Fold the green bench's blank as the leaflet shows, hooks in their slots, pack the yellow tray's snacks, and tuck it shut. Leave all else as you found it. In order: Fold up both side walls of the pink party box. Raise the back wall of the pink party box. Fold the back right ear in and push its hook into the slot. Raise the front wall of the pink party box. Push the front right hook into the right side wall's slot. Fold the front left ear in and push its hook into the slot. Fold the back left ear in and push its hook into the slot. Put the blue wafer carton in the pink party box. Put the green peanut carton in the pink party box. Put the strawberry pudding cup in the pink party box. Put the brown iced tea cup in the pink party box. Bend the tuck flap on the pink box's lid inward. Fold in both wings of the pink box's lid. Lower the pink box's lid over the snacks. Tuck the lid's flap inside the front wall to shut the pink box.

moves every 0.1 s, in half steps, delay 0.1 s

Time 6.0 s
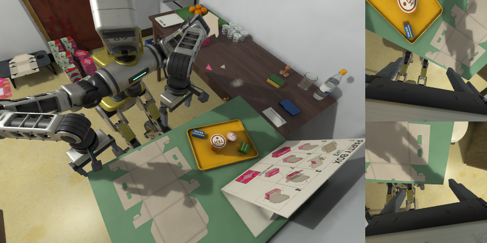C556 R442657308500600500435500424110e373615320 L506635347500600500434500425110e521593416

hold
R500496500 L500496500
R500486500e500486500 L500486500e500486500
R500470500e500470500 L500470500e500468500
R500458500e500458500 L500458500e500458500
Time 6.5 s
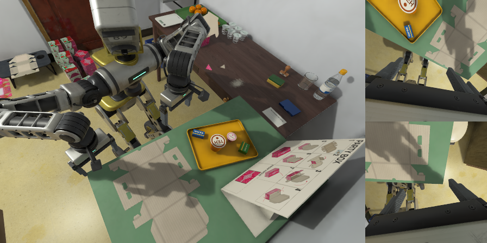C556 R442655308500600500435500424110e373614320 L506633347500600500434500425110e521592416

R500450500e501452502 L500450500e498456499
R500450500e501454502 L500450500e498458499
R500456500e500458500 L500456500e500460500
R500458500e500458500 L500458500e500460500
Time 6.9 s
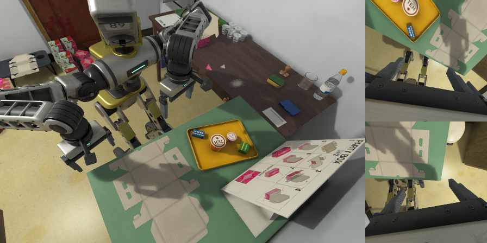C556 R442643308500600500434500424110e373604321 L506622347500600500434500424110e521582416

R500460500e500460500 L500460500e500460500
R500462500e500462500 L500462500e500460500
R500462500e500460500 L500462500e500460500
R500462500e500460500 L500462500e500460500
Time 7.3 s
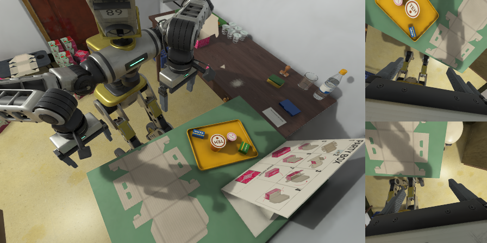C556 R442634308500600500434500424110e373595321 L506613347500600500434500425110e521573416

R500462500e500462500 L500462500e500460500
R500464500e501464498 L500464500e502460501
R500474500e499468496 L500474500e506462502
R500488500 L500488500e504478501
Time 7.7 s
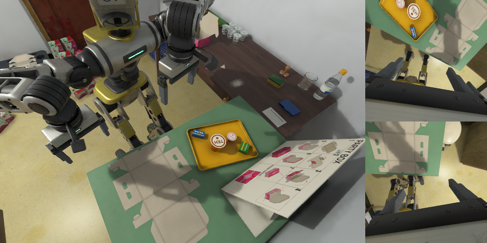C556 R442626308500600500435500424110e373587320 L506605347500600500434500425110e521564416

hold
hold
hold
hold
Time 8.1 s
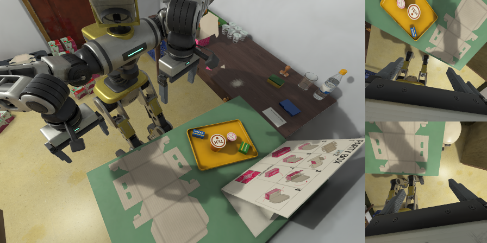C556 R442626308500600500435500424110e373585320 L506604347500600500434500425110e521562416

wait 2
L495502496499496504500
L488506492495492509500
L482508489494490513500
L475510485493486519500
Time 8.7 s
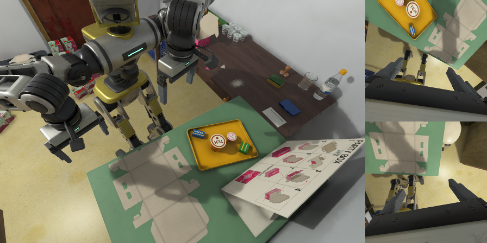C556 R442626308500600500434500424110e373585320 L505605346497600499437497423110e522562416

L466510480491480525500e510504503
L461510477490474528500e511502505
L453508475490468535500e515506504
L450506472493462542500e519510505
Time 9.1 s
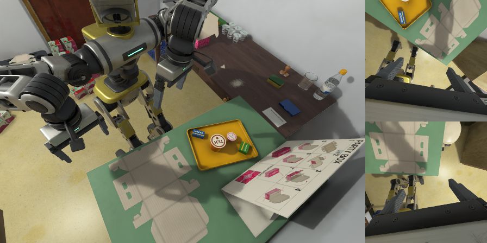C556 R442626308500600500435500424110e373585320 L498607342481598491451482415110e524563417

L446500469498458547500e521514506
L445490466500452554500e524516504
L445484464504448559500e527518507
L452476462509442565500e526516509
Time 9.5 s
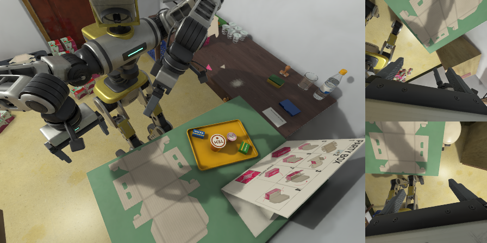C556 R442626308500600500435500424110e373585320 L486607335453585477489469406110e529566418

L462468458516438571500e528518510
L473464455523434577500e530522510
L488462453527432582500e532524513
L505462452534430588500e530524512
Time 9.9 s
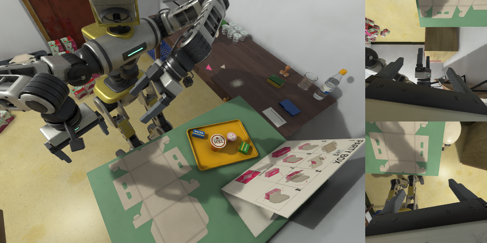C556 R442626308500600500435500424110e373585320 L477600326430557457546490412110e534570419

L526468449541430592500
L545480450546430596500
L563494453550428599500
L579514460553426602500
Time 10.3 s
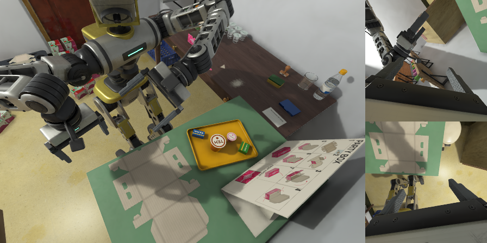C556 R442626308500600500435500424110e373585320 L482594315432525431568555453110e541576422

L593536470555426602500
L600560482555426602500
L602582497556426600500e527534516
L600602515556424598500e522528517
